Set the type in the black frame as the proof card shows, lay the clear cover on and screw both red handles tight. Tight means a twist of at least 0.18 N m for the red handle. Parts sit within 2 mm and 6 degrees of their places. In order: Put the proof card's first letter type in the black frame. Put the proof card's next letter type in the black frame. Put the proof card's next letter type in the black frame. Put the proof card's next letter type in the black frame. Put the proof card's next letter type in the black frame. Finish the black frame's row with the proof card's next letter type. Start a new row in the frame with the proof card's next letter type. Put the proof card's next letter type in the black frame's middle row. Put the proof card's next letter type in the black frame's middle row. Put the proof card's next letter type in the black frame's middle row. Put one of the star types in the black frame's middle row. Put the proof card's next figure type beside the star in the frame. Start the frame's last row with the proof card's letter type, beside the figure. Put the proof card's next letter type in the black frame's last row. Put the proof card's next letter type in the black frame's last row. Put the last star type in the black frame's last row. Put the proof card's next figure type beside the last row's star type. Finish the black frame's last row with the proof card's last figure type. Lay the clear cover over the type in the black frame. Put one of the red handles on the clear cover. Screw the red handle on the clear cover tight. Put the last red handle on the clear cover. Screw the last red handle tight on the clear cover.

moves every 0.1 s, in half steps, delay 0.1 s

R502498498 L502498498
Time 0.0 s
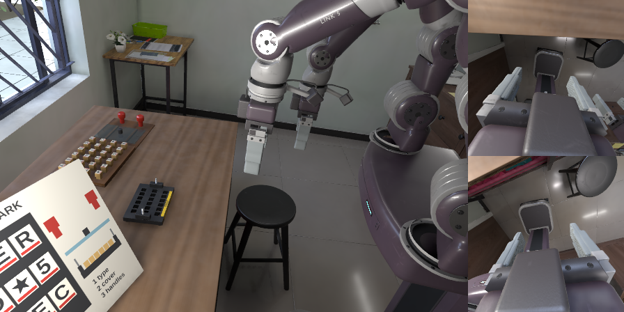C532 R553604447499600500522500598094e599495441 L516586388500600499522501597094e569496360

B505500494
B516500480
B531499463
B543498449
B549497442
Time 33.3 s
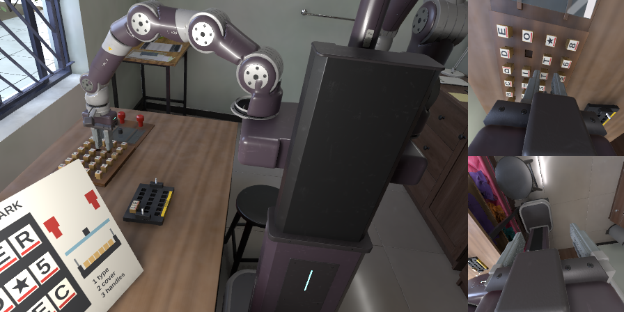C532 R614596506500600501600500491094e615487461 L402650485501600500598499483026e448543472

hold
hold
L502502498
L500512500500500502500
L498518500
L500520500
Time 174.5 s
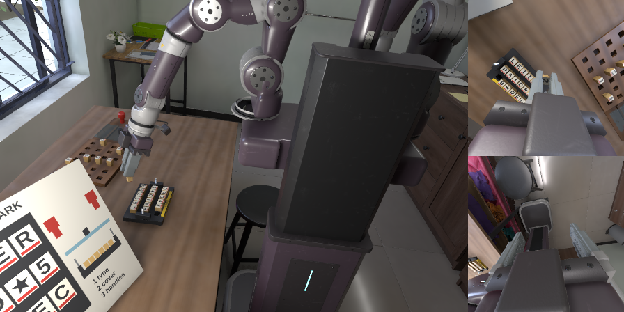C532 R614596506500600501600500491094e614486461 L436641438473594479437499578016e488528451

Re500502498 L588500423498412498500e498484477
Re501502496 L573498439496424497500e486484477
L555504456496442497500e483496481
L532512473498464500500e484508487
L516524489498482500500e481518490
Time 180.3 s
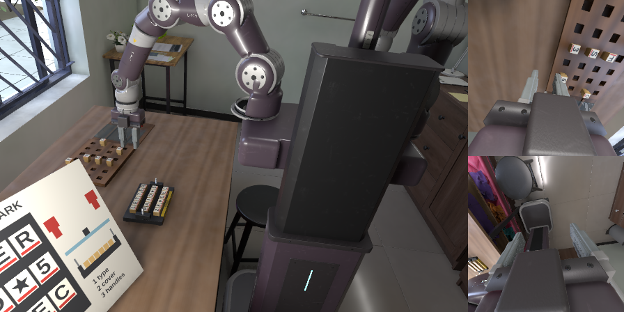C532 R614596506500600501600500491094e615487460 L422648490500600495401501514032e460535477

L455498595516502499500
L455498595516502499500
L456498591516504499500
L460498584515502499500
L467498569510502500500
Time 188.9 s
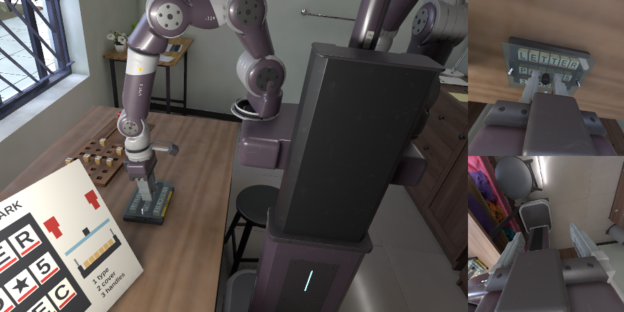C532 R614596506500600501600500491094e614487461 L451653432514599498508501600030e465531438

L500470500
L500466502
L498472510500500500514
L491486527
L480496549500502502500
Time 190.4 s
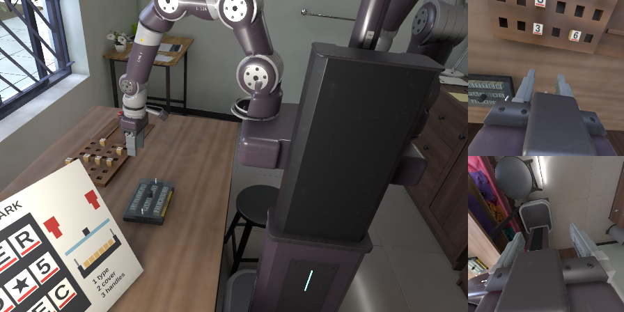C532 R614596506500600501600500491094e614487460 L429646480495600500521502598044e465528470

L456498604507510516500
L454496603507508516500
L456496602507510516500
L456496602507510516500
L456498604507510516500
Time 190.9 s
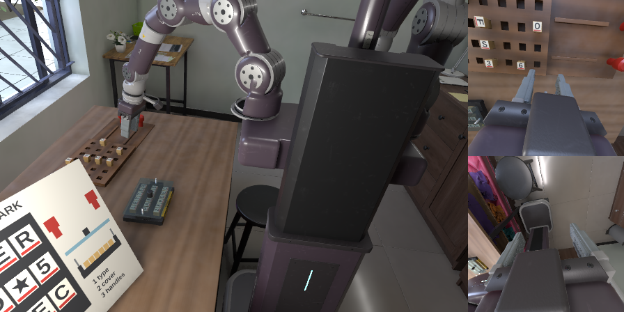C532 R614596506500600501600500491094e614487460 L417646508481598504529501596044e465535484

L456498604507510516500
L454496603507510516500
L456496602507510516500
L459496598507510516500
L463496587508508514500
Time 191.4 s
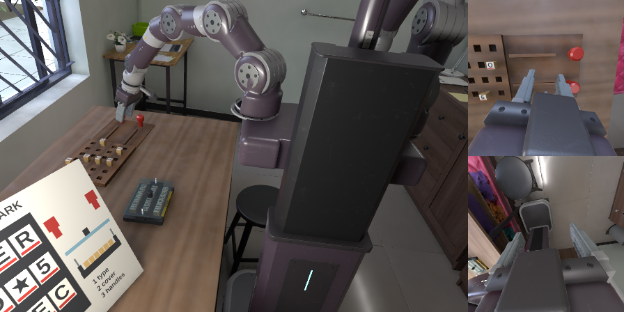C532 R614596506500600501600500491094e615487460 L404645536469595511537501593044e464548496

L471496568506506509500
L479496547505504507500
L487496524
L496496509
L500498502
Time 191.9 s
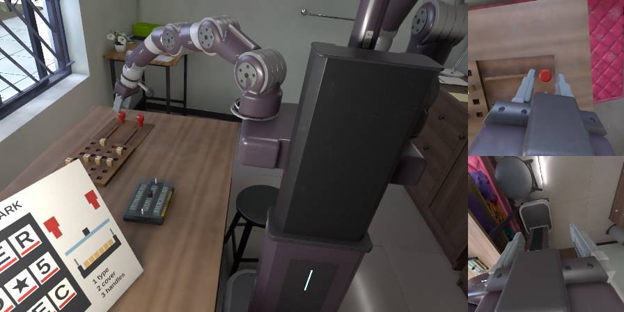C532 R614596506500600501600500491094e614487460 L397645553463592516541501591044e464560503

hold
hold
L498508498
L498518498502502500500
L498526498
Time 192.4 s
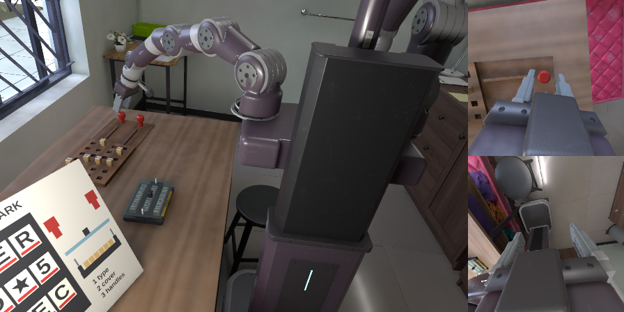C532 R614596506500600501600500491094e615487460 L396647553463592516542501591044e463563503

L498526498
L500522498
L500518498502500502500
L502512498
L502504498
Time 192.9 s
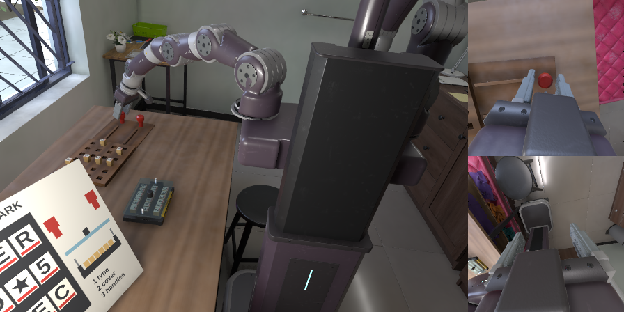C532 R614596506500600501600500491094e615487460 L396654553463591517542500591044e463568503

hold
L502498498500500500479
hold
hold
L500496498
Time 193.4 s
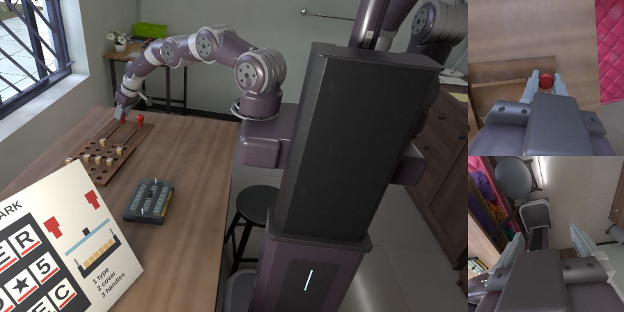C532 R614596506500600501600500491094e615487460 L396654554463591517542500591029e463569503

L500494498
L501480496500500500493
L503462496500500500504
L503442496
L503432493
L511446474500496500500
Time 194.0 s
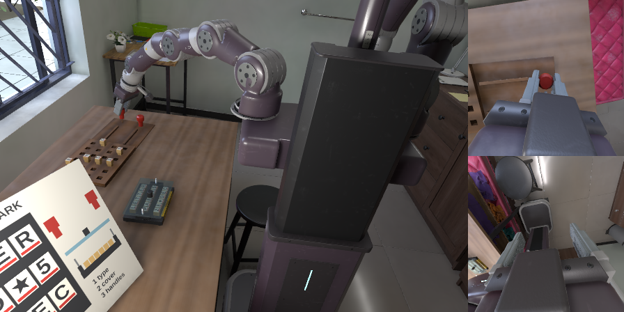C532 R614596506500600501600500491094e615487460 L396647553462591518542500591029e463562503

L518466450500488500500
L526484417498476498500
L535494389498460498500
L543498372498442498500
L546498364498428498500
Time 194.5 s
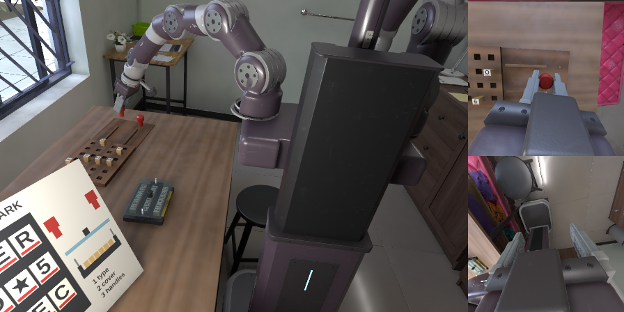C532 R614596506500600501600500491094e614487461 L402639533460591509520499598029e468542493

L549498363498416498500
L549498361498410500500
L549500361496408499500
L551500363496406497500
L552498363498406498500
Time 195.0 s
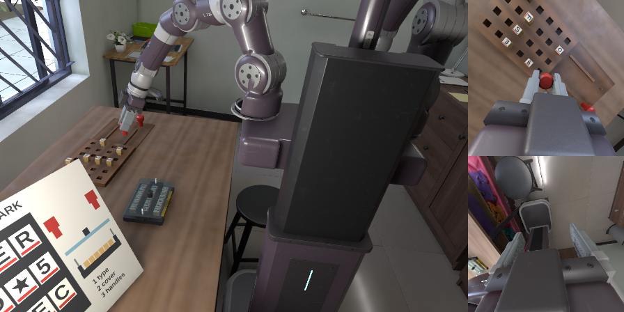C532 R614596506500600501600500491094e614487461 L415640497466591478444498583029e475536482

L554498364498408498500
L556498366498408498500
L556498368496408497500
L557498370496408497500
L557498372498408500500
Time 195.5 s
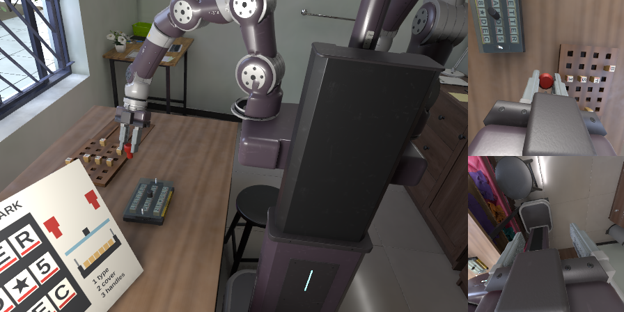C532 R614596506500600501600500491094e614487461 L430640461495592461401499511029e473533467

L557496374498408500500
L556496376498410498500
L553498380498414498500
L548498387498422498500
L540498406498438500500
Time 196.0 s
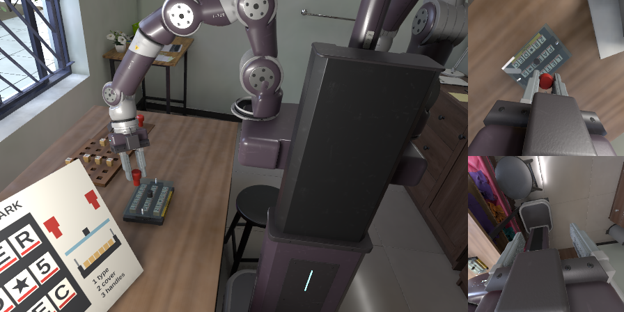C532 R614596506500600501600500491094e614487461 L443640431524592469420500440029e472532450

L532500429496456499500e494500446
Re500496508 L521504455496474499500e484498464
R502500502 L510510478498486500500e488504479
L506508491e496508491
Le498502498
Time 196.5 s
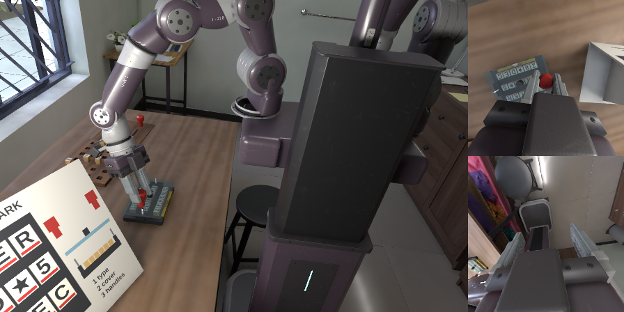C532 R614596506500600501600500491094e614486461 L451641414534592480448500414029e470533437

hold
hold
hold
hold
L502500500500498498500
hold
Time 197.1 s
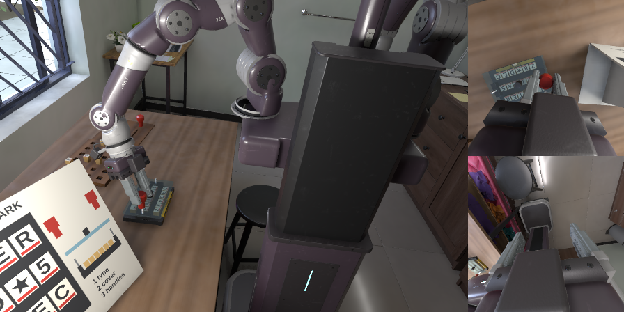C532 R614596506500600501600500491094e614486461 L451642414535591480449500414029e469533437

L502500500500500500500
hold
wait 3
L504498499
L505500497
L504500499
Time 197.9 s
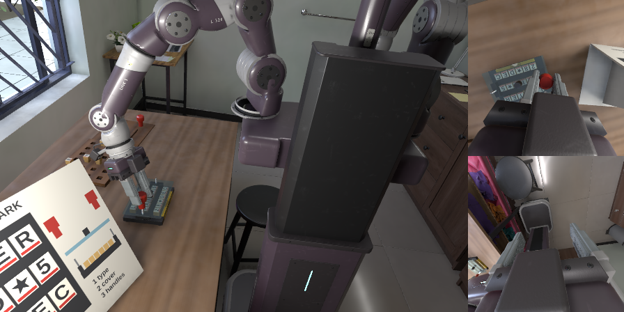C532 R614596506500600501600500491094e614486461 L451642414535591480449501414029e469534437

L504500499
L504504501
L502506500
L500508500
L502498500
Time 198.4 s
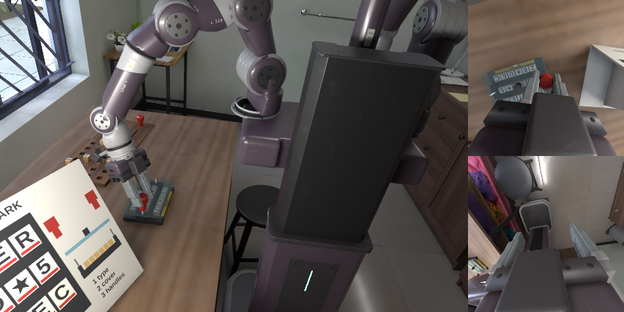C532 R614596506500600501600500491094e614486461 L452643413535591480449501414029e469535437

hold
hold
hold
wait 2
L502496500
L502494500
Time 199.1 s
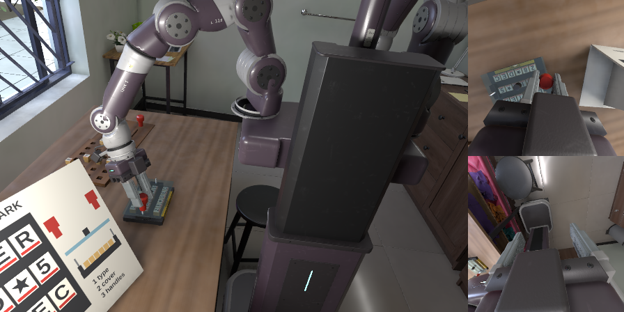C532 R614596506500600501600500491094e614486461 L452643413535591480449501414029e469534437

L502494500
L502494500
hold
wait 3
L500500502
L500502502
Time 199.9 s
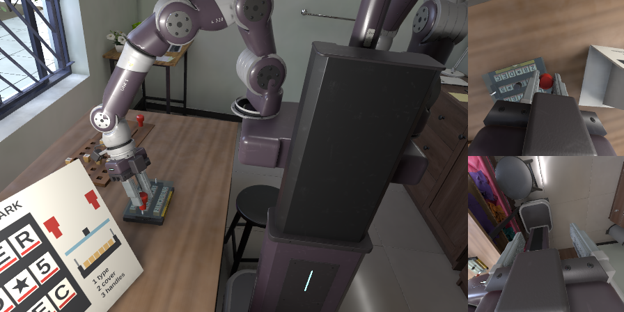C532 R614596506500600501600500491094e614486461 L452642413535591480449501414029e469534437

L502504500
L502506500
L502508500
L502508500
L502508500
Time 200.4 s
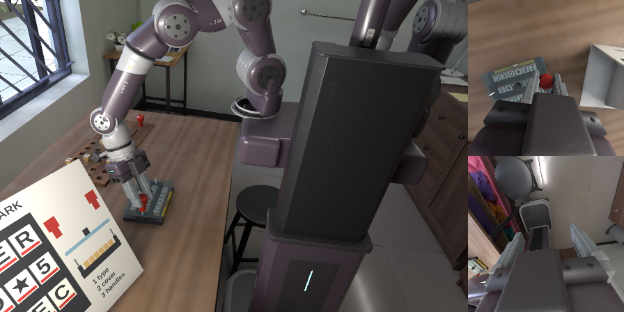C532 R614596506500600501600500491094e614486461 L451644413535591480449501414029e469535437

L502508500
L502506500
L502498500
hold
hold
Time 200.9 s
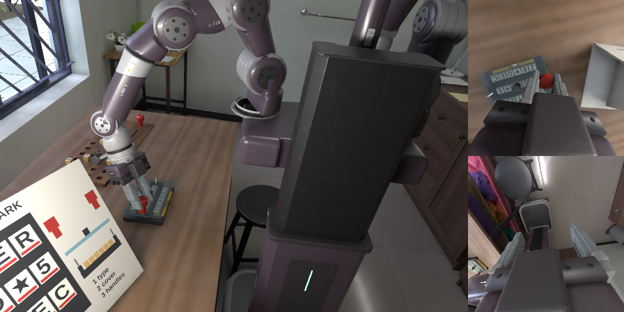C532 R614596506500600501600500491094e614486461 L451645414535591479449500414029e468536437

hold
hold
L502498500500500500510
L502498500500500500508
hold
hold
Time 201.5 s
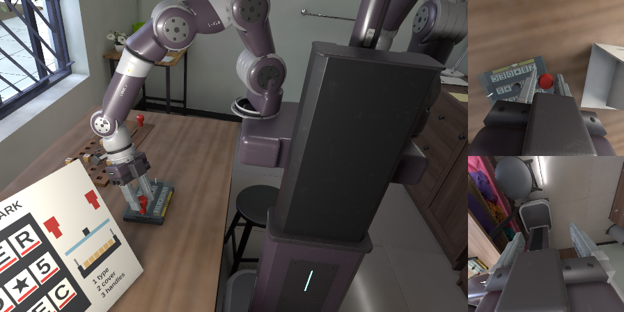C532 R614596506500600501600500491094e614486461 L451645414535591479449500414037e468536437

L502498500502498502500
L500498502506484511500
L500498502512466525500
L498498502512458533500
L498498502512456535500
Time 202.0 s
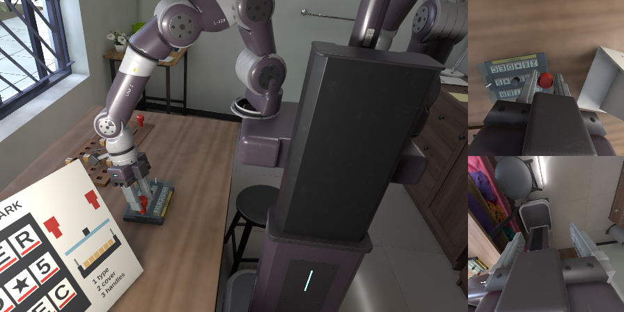C532 R614596506500600501600500491094e614486461 L451646414523597492468500405037e473533433

L498496502509454536500
L498496500505456536500
L498496500502470523500
L500498500
hold
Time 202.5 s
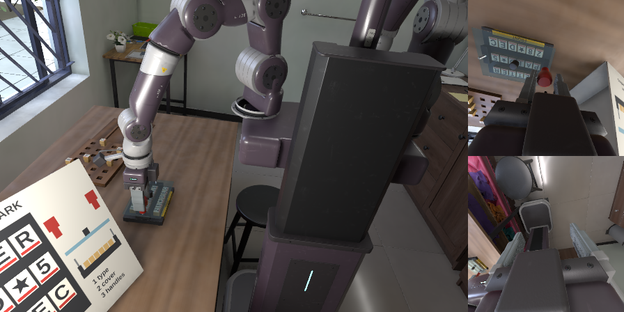C532 R614596506500600501600500491094e614486461 L450645414500600500498500400037e481528431

hold
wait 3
L502498502
hold
hold
L502498500500500502487
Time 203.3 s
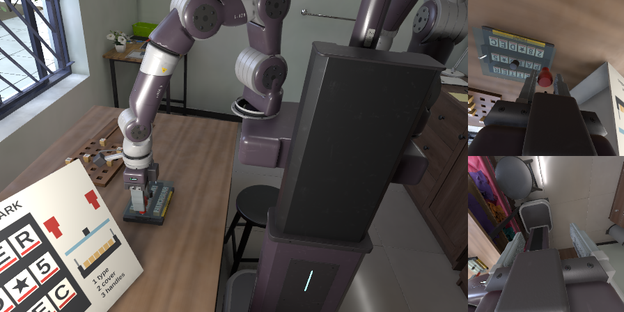C532 R614596506500600501600500491094e614486461 L450645414501600500498500400037e481528431

hold
hold
hold
L502498500500502500493
L502498500500522500504
L502500500500550500500
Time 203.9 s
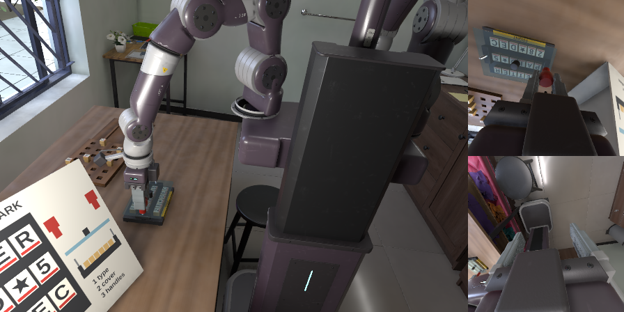C532 R614596506500600501600500491094e614486461 L450645414500600500497500400029e481528431

L502500500500576500500
L502500500500596500500
L502500498500608500500
L500500498500610500500
L500500498500610500500e502502500
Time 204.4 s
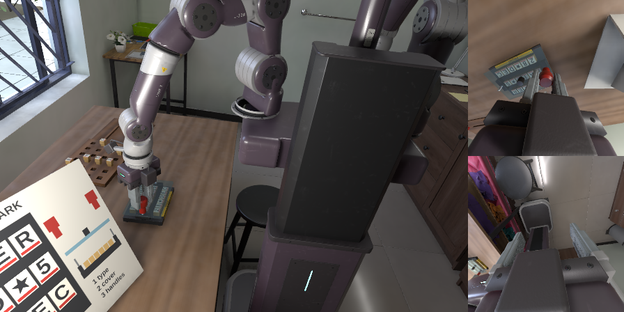C532 R614596506500600501600500491094e614486461 L450645415500600500430500429029e480528431

L500500498500610502500
L500500498500610502500
L500500498500610500500
L500500498500608500500
Re500498500 L500500498502608502500e504504501
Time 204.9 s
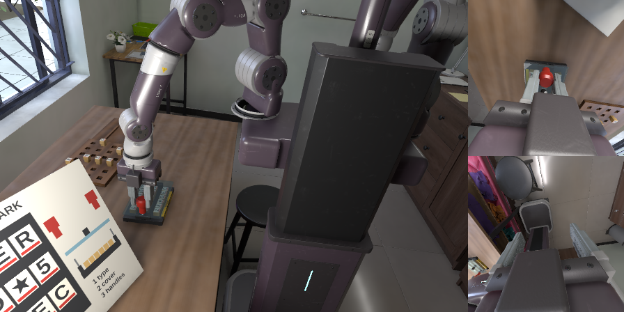C532 R614596506500600501600500491094e614486461 L450645415500600500406500535029e480528431

L500500498502610500500
L500500498500610502500
L500500500500610502500
L498500500500610502500
L498500500500610502500
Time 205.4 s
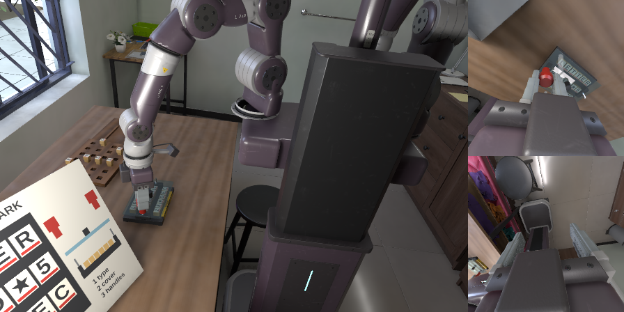C532 R614596506500600501600500491094e614486461 L450645415500600500472500596029e481528431

L498500500500610502500
L498500500500610502500
Re500498500 L500500500500610502500e506504501
L500500500500608502500
L500500500500608500500
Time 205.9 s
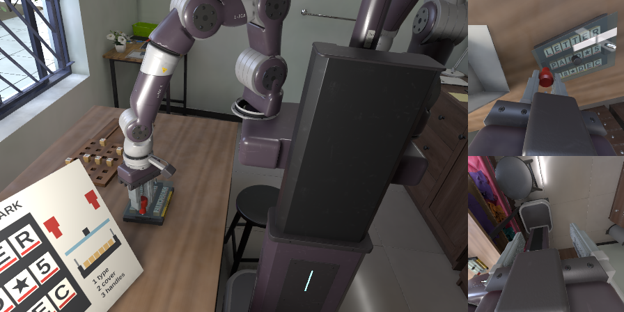C532 R614596506500600501600500491094e614486461 L450645414500600500569500572029e481528431

L500500500500610500500
L500500500502610502500
L500500500502596502500
L500500500500578500500
L500500500500548500500
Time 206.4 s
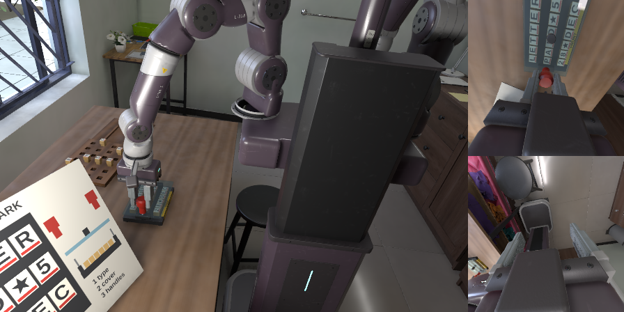C532 R614596506500600501600500491094e614486461 L450646414500600500597500474029e480528430

hold
hold
L500500500500500502510
L500500500500500502508
L502500500500496500500
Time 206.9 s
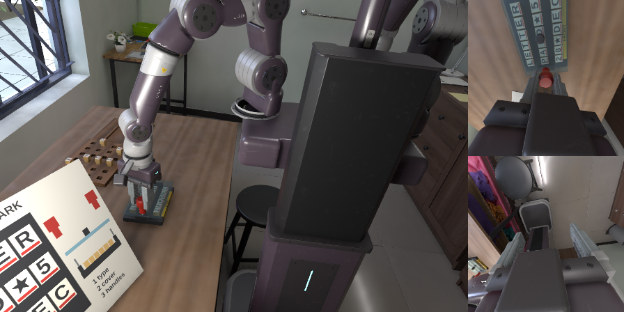C532 R614596506500600501600500491094e614486461 L450646414500600500592500460039e480528430

L502498500500462500500
Re500498500 L502498502500418500500e506504503
L502498502500394500500
L502498500500388500500
L502498500500388498500
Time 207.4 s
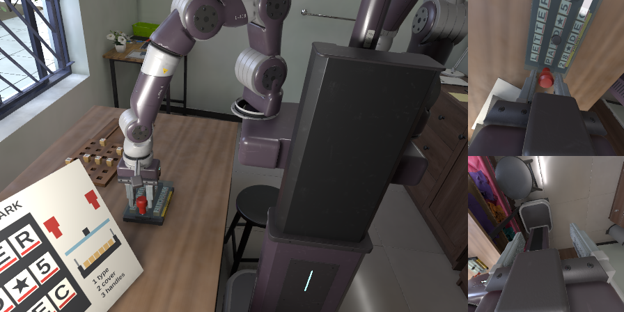C532 R614596506500600501600500491094e614486461 L450646414500600500598500521037e481529431

L500500500500388498500
L502500500500388500500
L502498500500388500500
Re500498500 L502498500500388500500e504502503
L502498502500390500500
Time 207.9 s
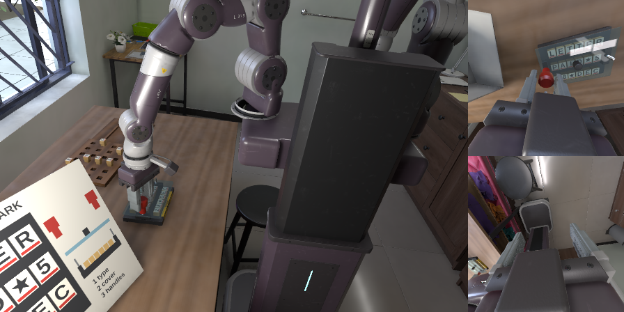C532 R614596506500600501600500491094e614486461 L450646414500600500538500592037e480528430

L500498502500390500500
L500498500500388500500
L502498500500388500500
L502498500500388500500
Re500498500 L502500500502388500500e504504501
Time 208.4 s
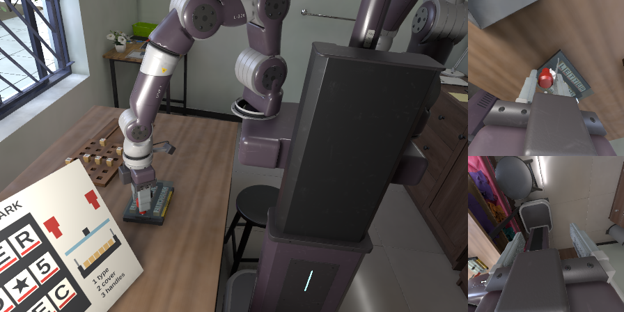C532 R614596506500600501600500491094e614486461 L450646414500600500438500579037e480528431

L502500500502390500500
L502498500500390500500
L502498500500388500500
L500498502500388500500
Re500498500 L500498500500388500500e504502503
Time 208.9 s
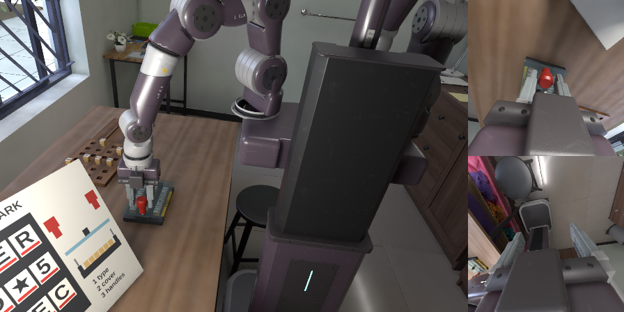C532 R614596506500600501600500491094e614486461 L450646414500600500401500485037e480528430

L502498500500390500500
L502498500500390500500
L502498500500388498500
L502498500500390498500
L502498502500426500500
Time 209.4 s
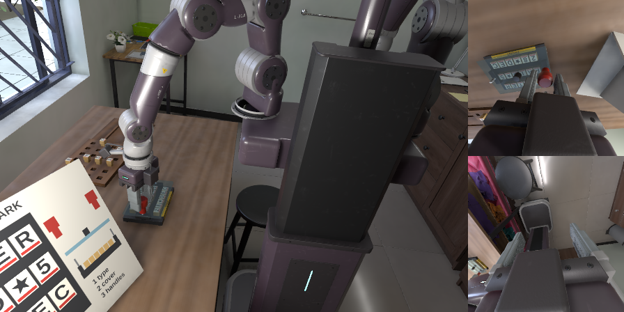C532 R614596506500600501600500491094e614486462 L450646414500600501475501403037e480528430

L502500502500472500500
hold
hold
L500498500500502502487
hold
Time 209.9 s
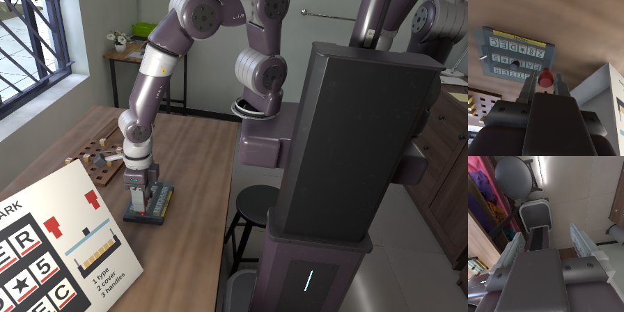C532 R614596506500600501600500491094e614486462 L450646414500600501498501400037e480528430

L502498500500500500500
hold
L502498500500502500500
L502498500500522500493
L502498500500548500504
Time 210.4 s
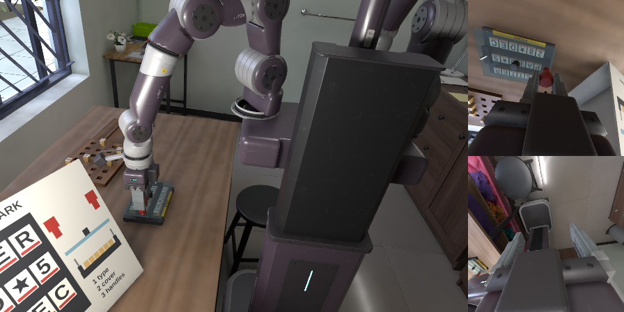C532 R614596506500600501600500491094e614486462 L450646415500600501491501400029e480528430

Re500498500 L502498498500576500500e506504503
L502498498500598500500
L502498498500608502500
L502498498500610502500
L502498498500610502500
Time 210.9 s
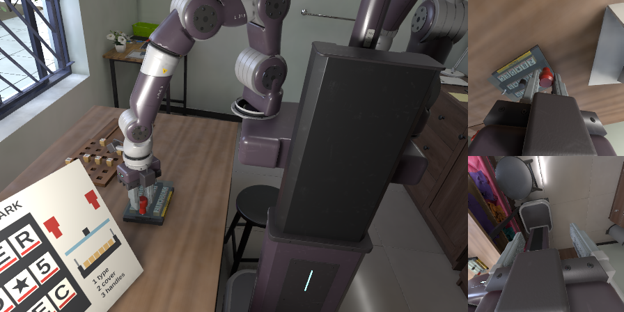C532 R614596506500600501600500491094e614486462 L450646415500600501417501445029e481529431

L500498498500610502500
L500498498500610502500
L500498498500610502500
L500498498500610502500
L500498498500610502500
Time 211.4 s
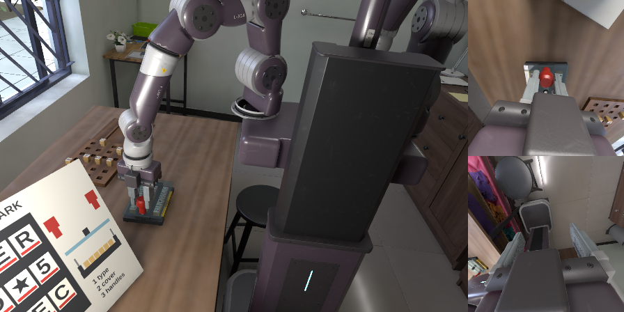C532 R614596506500600501600500491094e614486462 L450646415501600500410501544029e480529430

Re500498500 L498498498500610502500e506504501
L498498498502610502500
L498498498502610502500
L498498500502608502500
L498498500502610502500
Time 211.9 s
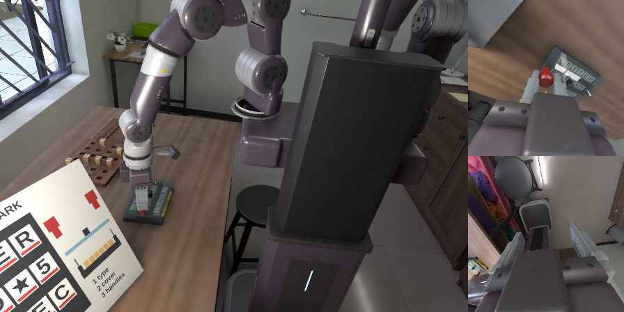C532 R614596506500600501600500491094e614486462 L450646414501600500483500599029e481529431

L498498500502610502500
L498498500502610502500
L498498500502610502500
L498498500502610502500
L500498502500608502500
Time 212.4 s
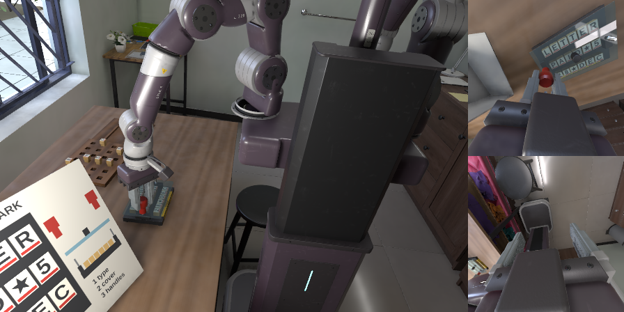C532 R614596506500600501600500491094e614486462 L450646414500600500577500564029e480529430

L500498502500608502500e504502501
L500498502502608500500
L500498502500596502500
L500498502500578502500
L500498502502548500500
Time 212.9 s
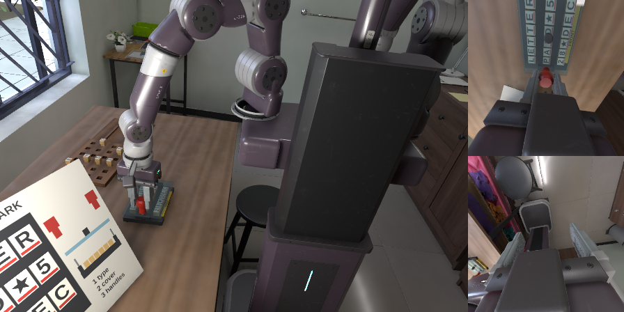C532 R614595506500600501600500491094e614486461 L450646414500600500597499474029e480529431

L500498500502518500500
hold
hold
L502498502500500502510
L502498502500500502508
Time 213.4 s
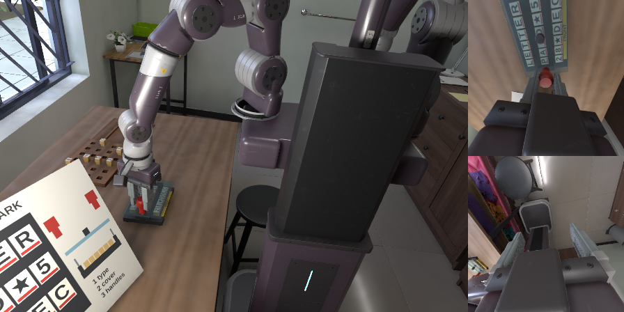C532 R614596506500600501600500491094e614486461 L450646414500600500592500460039e480529431

L502498500500496500500
L502500500500462500500
L502500500502418500500
Re500498500 L502498500502394500500e504504501
L500498500500388500500
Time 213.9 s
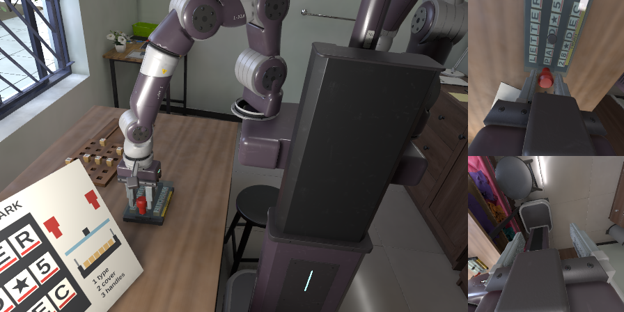C532 R614596506500600501600500491094e614486462 L450646414500600501599500511037e481529430

L502498502500388498500
L502498502500388498500
L502498500500390500500
Re500498500 L502498500500390500500e504502503
L502498500500388498500
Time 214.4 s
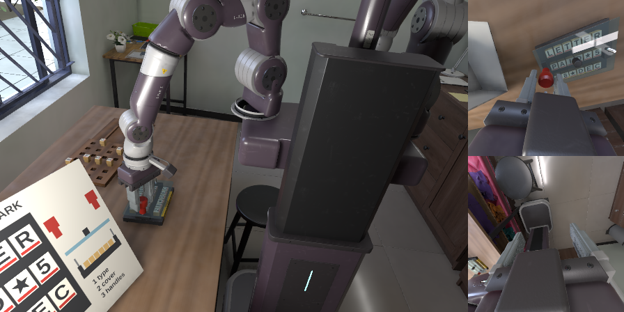C532 R614596506500600501600500491094e614486462 L450646414500600500549500587037e480529430

L502498500500388498500
L502500500500388500500
L500500500500388500500
Re500498500 L500498500500388500500e504502503
L502498502500388500500
